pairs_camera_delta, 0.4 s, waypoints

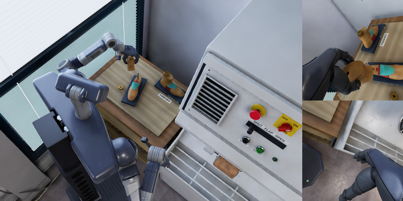R 14 337 1459, -39 66 64, 71 -23 67, 96, tips 15 -12 123, 21 106 124, 4 106 125, -13 107 122, -28 104 102. L -128 -241 1775, -5 50 86, -97 18 -16, 40, tips 14 -20 124, 23 -75 125, 6 -74 125, -10 -43 56, -22 -42 51. Base. Camera 1666, 6 -50 -86

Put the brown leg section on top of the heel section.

R: position x=+0 y=+0 z=+0 | L: position x=+33 y=+15 z=-6 rotation rx=-1.1 ry=+12.5 rz=+21.9 grip=-15 thumb thumb_x=+2 thumb_y=-21 thumb_z=-5 index index_x=-1 index_y=+12 index_z=-2 middle middle_x=+1 middle_y=+11 middle_z=-3 ring ring_x=+0 ring_y=+0 ring_z=+0 little little_x=+0 little_y=+0 little_z=+0 | base forward=+0 left=+0 turn_left=+0.0
